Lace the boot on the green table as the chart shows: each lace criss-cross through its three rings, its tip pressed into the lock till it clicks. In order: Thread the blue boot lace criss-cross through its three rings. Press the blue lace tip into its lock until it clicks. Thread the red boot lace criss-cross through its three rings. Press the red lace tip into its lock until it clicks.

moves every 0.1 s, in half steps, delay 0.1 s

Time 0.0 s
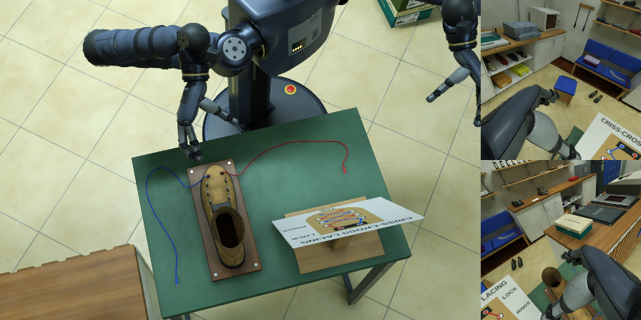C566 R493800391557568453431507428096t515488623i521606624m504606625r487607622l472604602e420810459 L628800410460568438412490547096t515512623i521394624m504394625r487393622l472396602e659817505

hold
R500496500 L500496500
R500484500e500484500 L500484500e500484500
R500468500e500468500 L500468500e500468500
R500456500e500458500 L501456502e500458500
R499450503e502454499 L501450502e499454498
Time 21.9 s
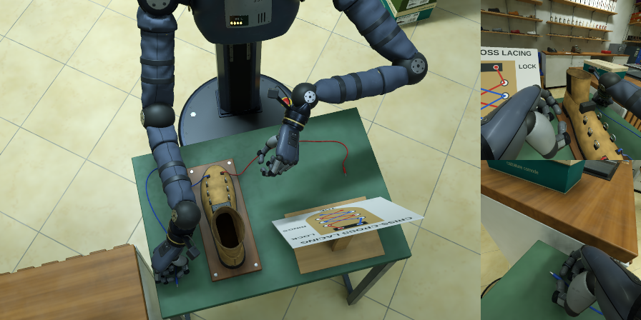C566 R463902335527590466409512460000t517536606i518558608m507543574r490540566l478539560e449864439 L519861400435568466480527594005t518467606i518438607m506456574r490460566l479461560e621846467

Rt500501500i501495500
Rt500502500i501496500
Rt500498500i499500500
Rt500501499i500498499m500500499r500501499l501500499
Rt501503497i501496497m500500497r500500497l501500497
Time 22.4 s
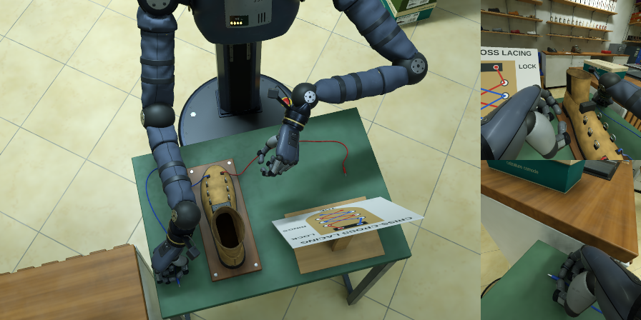C566 R463902335527590466409512460000t517536607i519553608m507543574r490540566l478539560e449864439 L519861400435568466480527594005t518467606i518438607m506456574r490460566l479461560e621846467

Rt501506497i501494497
Rt501505498i501495498m500500497r500500497l501500497
Rm500500497r500500497l501500497
Rm500500497r500500497
Rm500500497r500500497l500500498
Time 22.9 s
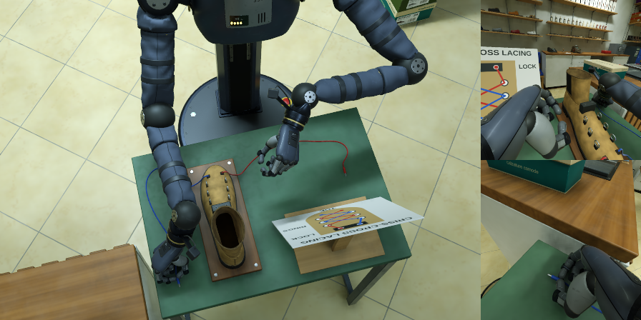C566 R463902335527590466409512460000t518536606i519553608m507543570r490540562l479539556e449864439 L519861400435568466480527594005t518467606i518438607m506456574r490460566l479461560e621846467

R500498500
R498492501m500500497r500501497l500501498 L499502498
R498484501 L497504499
R497470502m500500497l500501498 L493508500504502502500
R496458505500498500500e482494495 L489510502505502504500
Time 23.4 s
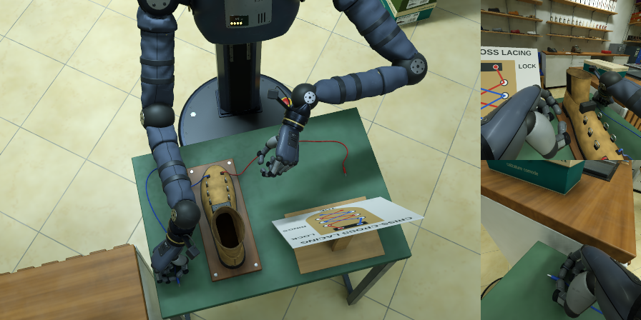C566 R463900335527590466409512460000t518536606i519553608m507544566r490540558l479540553e448864439 L518862399435568467480527594005t518467606i518438607m506456574r490460566l479461560e620846467

R498456518498492504500m500501498r500501499l500501499e470502506 L488510501505500504500
R499462534495484506500 L488512501505500504500
R501472558492470510500i500495496m500501499l500501499 L487512502505502504500
R501478577487458513500t500506497r499501499 L489512502
R503482590484454516500i501494496 L489512502504500502500
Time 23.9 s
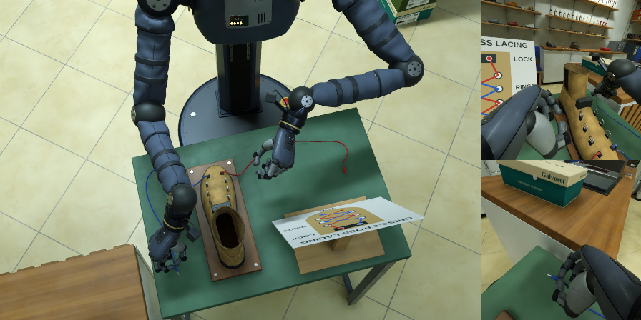C566 R463890345527590466417504445000t518536607i519553608m507545563r490541557l478541551e436870448 L515865400432567471480521596005t518467606i518438607m506456574r490460566l479461560e618848467

R506482598485450517500r499501499e408524585 L487512502505500504500
R506482605485450517500r500501499e399508586 L488514501506500505500
R505482610484450516500 L488514501505502504500
R507482616484450516500 L488512501505502504500
R507480616484450516500 L488512501505500504500
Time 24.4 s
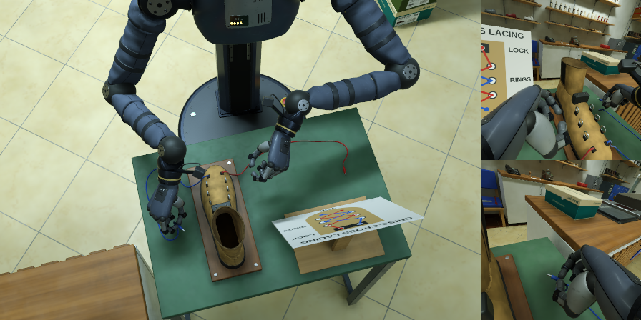C566 R464884372528589465451482415000t517537606i519553608m507545563r490543556l478542551e411872472 L512869400429566475480516597005t518467606i518438607m506456574r490460566l479461560e616850466

R504480613485452517500e401448582 L488512501505500504500
R504482606486456515500e406434571 L488512501
R510484593489460512500 L488514501505502504500
R513488573491466511500 L488514501505502504500
R524492546490470510500 L490512500505500504500
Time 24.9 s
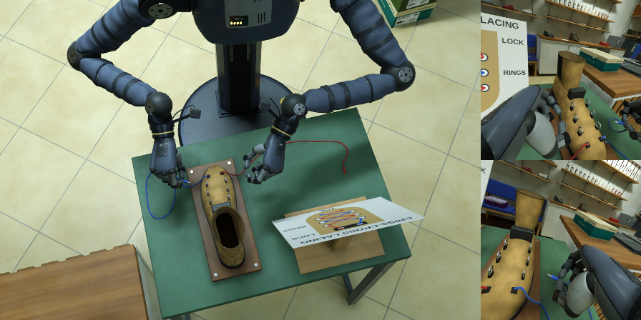C566 R466879401530589465491466406000t517536606i519553608m507545563r490543556l478542551e389857490 L508872400427564478481511598005t518467606i518438607m506456574r490460566l479461560e613852466

R539498522491472508500 L490514500505500504500
R552500498492472510500t500504498i501495497 L490514500505500504500
R562502484491472508500t500503499i500497498m500500501r500500501l500500501 L488514501505500504500
R560504478493474507500i501497498m500500502r500500502l501499502 L488512501505502504500e494500495
R552506477493480507500t501504498i501496498 L488512501505502504500e494500495
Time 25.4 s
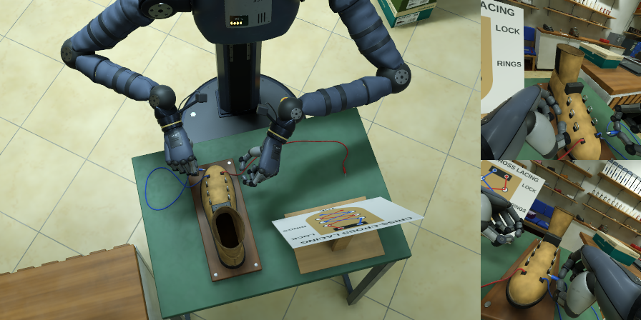C566 R479879403531589465519459411000t517536607i519553608m507545563r490543556l478542551e392859483 L505876401424563481481506598005t518467606i518438607m506456574r490460566l479461560e611854465

R537506477495488503500i501495497 L488512501e493504497
R526506478498494501500t501505497m500500499r500500499l500501499 L491512501504500502500
R515504483 L494508502504500502500
R508504490t500504498i501496498 L496506501502500503500
R501502494t500503498i501497498l500500501
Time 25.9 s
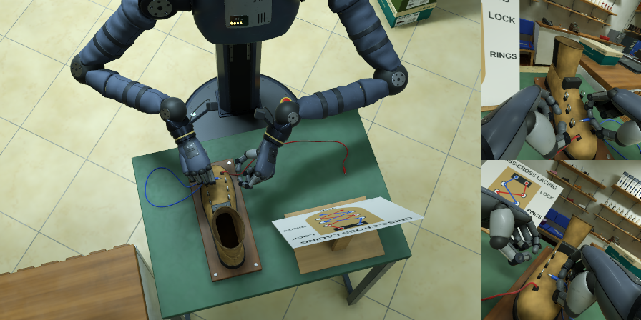C566 R487881397531589466527457414000t518536607i519553608m507545564r490542557l478542551e397863477 L503879401423561484481502598005t518467606i518438607m506456574r490460566l479461560e609855465

R501500497m500500502r500500501l501499501
Rr500500502l501499502
hold
R501500502
hold
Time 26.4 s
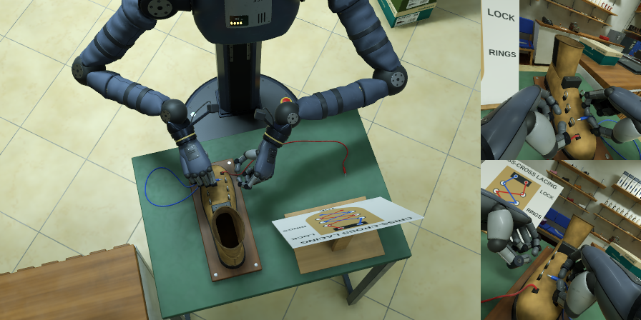C566 R487881397531589466527457414000t518536606i520553608m507545566r490542559l479541553e398863476 L503879401422561484481502598005t518467606i518438607m506456574r490460566l479461560e609856465

R504502502498502501500m500499501r500499501 L498500501497500499500
R507502503498504501500 L498500501494500499500
R509502503498504501500 L498502501494500499500
R511504502 L498502501493498497500
R514504503500502500500 L498502501492498498500
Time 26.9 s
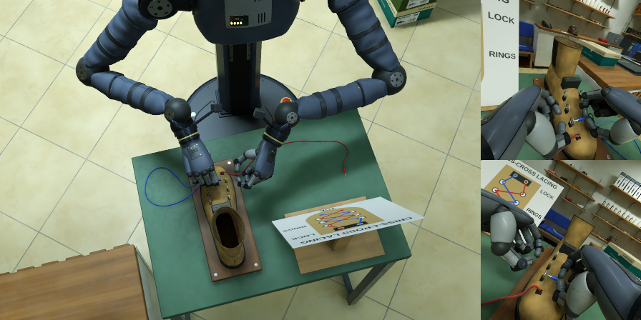C566 R489882397530588464525456414000t518536606i520553608m507544566r490541560l479541553e401866477 L502880401423561481481506598005t518467606i518438607m506456574r490460566l479461560e609857466

R516504502500502500500 L497502502493498500500
R517502503 L497502502493498500500
R517502503 L498502501494500499500
R514502503 L500500500497500499500
R511502502 L500500500
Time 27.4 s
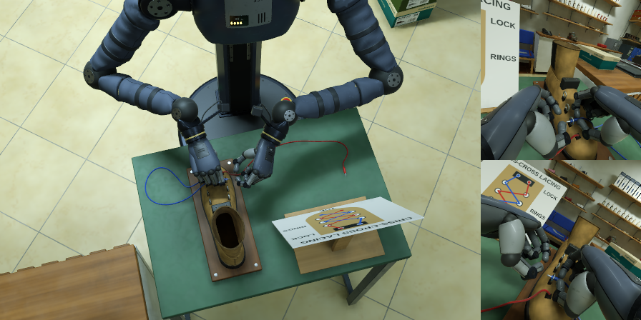C566 R494883398529588464525456414000t518536606i520553608m507544566r490541560l479541553e405869477 L502880401424560477480512597005t518467606i518438607m506456574r490460566l479461560e608860468

R507502503
hold
R503500501
R503500501
hold
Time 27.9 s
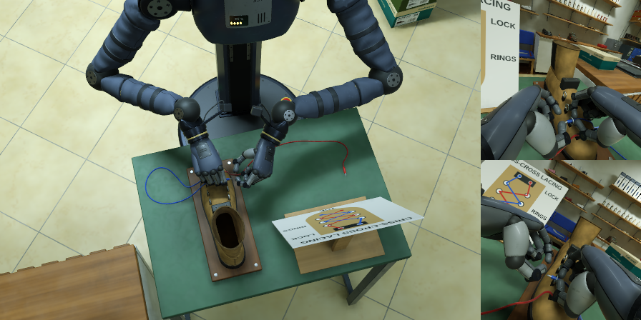C566 R494883398529588464525456414000t518536606i520553608m507544566r490541560l479541553e406870476 L502880401424560477480512597005t518467606i518438607m506456574r490460566l479461560e608860468

Rt500504498i500496498r500501499
Rt501505498m500501498r500501498l500500499 L497502499494500502500
Rt501506497i501495497l500501498 L493506497489498502500
Rt501504498i501497498r499501498 L488512496483498504500
Ri501496498 L485514496479498505500
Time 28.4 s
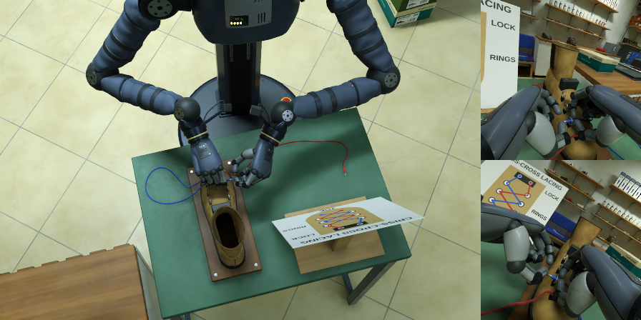C566 R494883398529588464525456414000t518536606i519553608m507545565r490542558l478542552e406870477 L500881400423557472479519596005t518467606i518438607m506456574r490460566l479461560e605864471

Rt501505498i501495497m500500499 L483514497481498504500
Rr500500499 L485512496488498503500e479522515
Rt501506497i501494496m500500499 L491508497
L494504499
Rt501507497i501493496m500500499 L499502498
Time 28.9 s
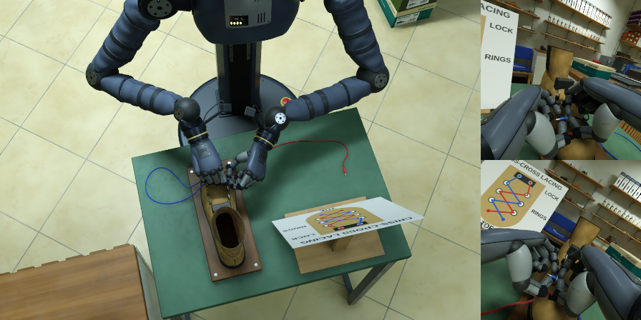C566 R494883398529588464525456414000t518536606i519553608m507545564r490543557l478542551e406870477 L497884399422552466478527594005t518467606i518438607m506456574r490460566l479461560e601869475

hold
hold
Lt500496500i501504500
Lt500495500
Li500504500
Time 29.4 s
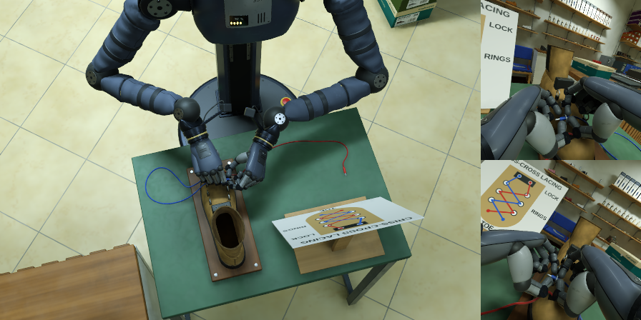C566 R494883398529588464525456414000t518537607i520553608m507545563r490543556l478542551e406870477 L497884399422552466477527594001t518465606i519441607m506456574r490460566l479461560e600869475

Li500504500
Li500504500
Lt500504500i501505500
Li500502500
Lt500498499i500502499m500500499r500500499l500500499
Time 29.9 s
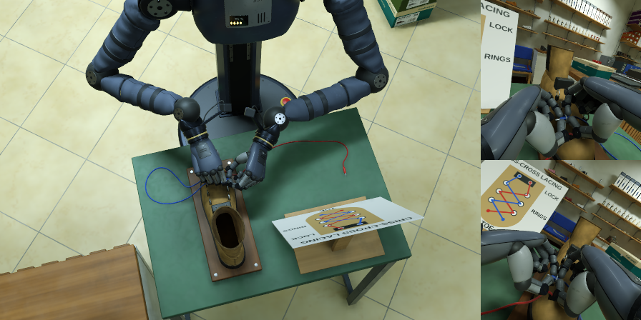C566 R494883398529588464525456414000t518537607i520553608m507545563r490543556l478542551e406870477 L497884399422552466477527594000t518466606i519446608m506456574r490460566l479461560e600869475

Lt501493497i501504497m500500497r500500497l500500498
Lt500491496i501506496l501500497
Lt500494497i501505497m500500497r500500497
Lm500500497r500500497l501499497
Lt500497499i500503498m500500497r500500497
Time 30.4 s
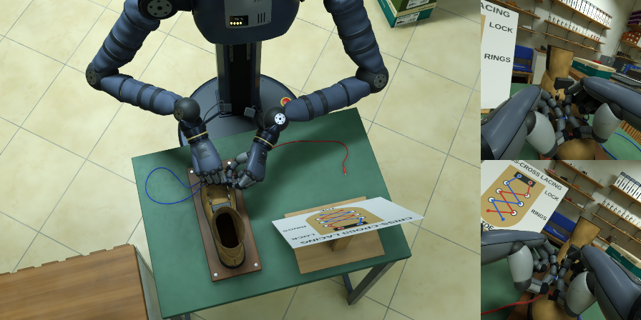C566 R494883398529588464525456414000t518537607i520553608m507545563r490543556l478542551e406870477 L497884399422552466477527594000t518463605i519446607m506456570r490460562l479461556e600869475

Lm500500497r500500497l500500498
Lt500498499m500500497r500499497l500500498
R500500500 Lm500500497
Ll500499499
hold
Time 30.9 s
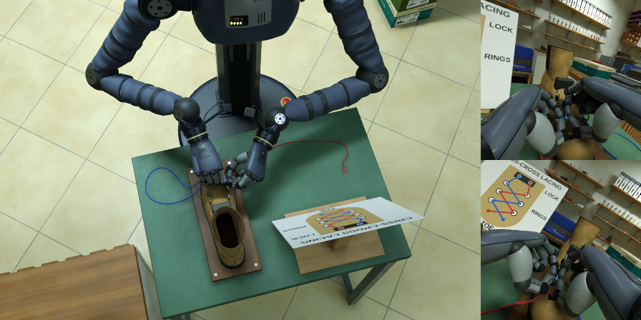C566 R494883398529588464525456414000t518537607i520553608m507545563r490543556l478542551e406870477 L497884399422552466477527594000t518463605i519446607m507456566r491459559l479460553e600869474

Lr499499499l500499499
Rt501506497i501494497
Rt500502499i500498499
Rt500499500i500501500
Rt500498500i500502500
Rt500496500i500504500
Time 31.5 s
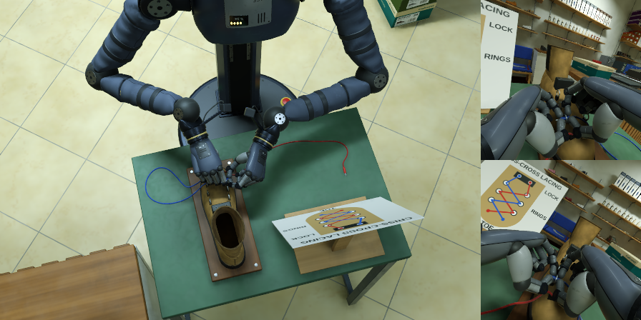C566 R494883398529588464525456414000t518536607i520553608m507545563r490543556l478542551e406870477 L497884399422552466477527594000t518463605i519446607m507456565r490458558l478459553e600869474

Rt500495500i500505500
Rt500497500i499509500m500499504r500499502l500499501
Ri498508500m500498507r500497504l501497503 Lt501497499m500499499r500499500
Rt500501500i498504500m499499509r500498506l501498505
R499496503i499500500l500499503 L503500501r500499499l500499499
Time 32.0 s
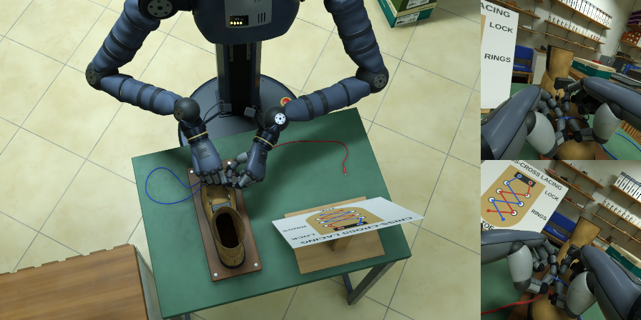C566 R494883398529588464525456414006t518532607i519563608m507543568r490540559l479540553e406870477 L497884399422552466477527594000t518463605i519446607m507456565r490458558l478459553e600869475

R499490506m500501504l500500502 L507502503i501504498m500500499
R496480508r500500502l500500502 L514504503t500496498
R492468510502500499500m500500502r500500502 L521504503499500498500m500500499
R490458510505498494500r500500502 L527502504500500493500m500500499r500499499l500500499
R490452510509498492500r500500502l500500502 L528498505502502484500i501505498
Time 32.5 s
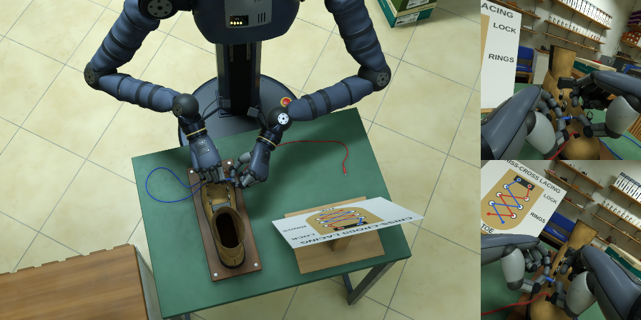C566 R493877400530588465524457413005t518533607i518562608m506543574r490540564l478539558e403867475 L500885400423553466478528594000t518463605i519446607m507455564r490457557l478458552e604868476

R493454507510498490500 L531490503503502476500t501495498
R498460504510498490500 L534484504505502468500
R504472502509496492500l501500501 L537478504507502464500i501505497e534436455
R508484502507498493500 L541474503507502464500t501493497i501506496e533432456
R513492501507498495500 L542466505507504464500t501493496i501507495
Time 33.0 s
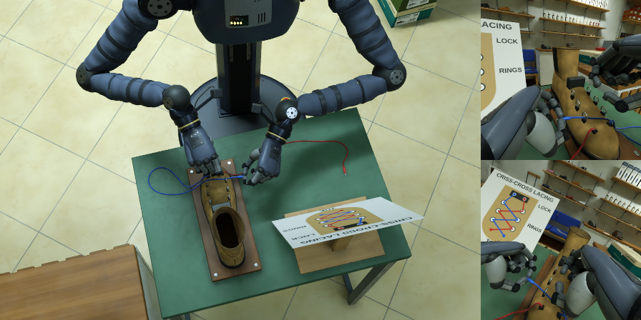C566 R493867402539588473523462410005t518533607i518562608m506543574r490540566l479539560e401864471 L510881401439573469487529595000t518462606i520446608m507455563r490457556l478458551e613854467

R513494501505498497500 L541460506507504464500
R512494499504498495500 L537452504505502465500t501492496i500508495
R512494499504500495500 L531448503505502465500
R512494499505500497500 L530444501506502469500e509438467
R514494500505498497500 L534444501505502475500e513436477
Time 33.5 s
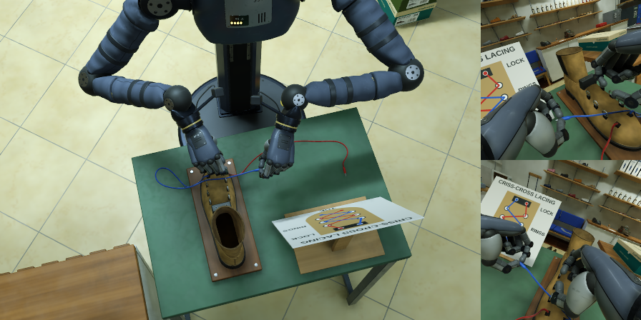C566 R496866402542588477522465409005t518533607i518562608m506543574r490540566l479539560e404865468 L521870402465590474498527596000t518462606i519446608m507455563r490457556l478458551e617837458

R514494500504498495500 L547444505502502482500t501494498i501506497
R512494499504500495500 L559444506502502489500t501497499i501504498
R513494501505500497500 L571444508m500500501r500501501l501500501
R513494501505498497500 L574444510
R512494499504498495500 L576446509t500496498e557452558
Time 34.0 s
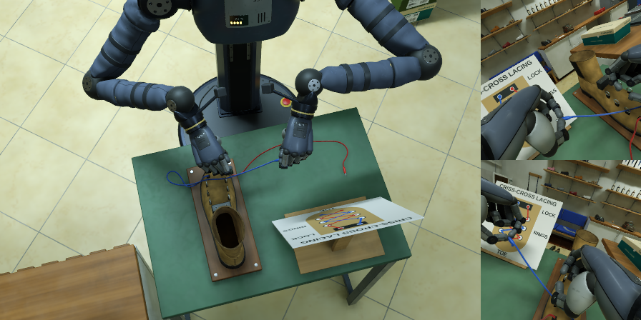C566 R500864402546587482522469408005t518533607i518562608m506543574r490540566l479539560e407865465 L537855403476594477502525597000t518462606i519446608m507455563r490457557l478458551e629824464

R512494499504498495500 L576446509e553452563
R512494499504498495500 L576444509e549456568
R513494501505500497500 L576444509e544460572
R513494501505500497500 L578446508e538462573
R512494499505498497500 L578446508i501505497
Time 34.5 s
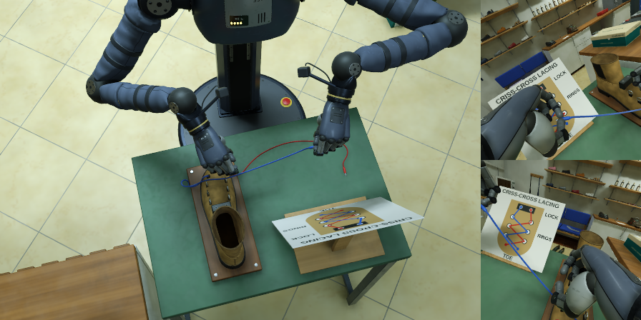C566 R503862402550586486522472407005t518533607i518562608m506543574r490540566l479539560e409867463 L558840406475594476502525597000t518462606i519446608m507455564r490458557l478458552e641812483

R512494499504498495500 L576446509r500500499
R512494499504498495500 L576446509t501495498m500500499r500499499l500500499
R512494499504500495500 L576446509
R512494499505500497500 L573448508
R513494501505498497500 L563456508t501495497
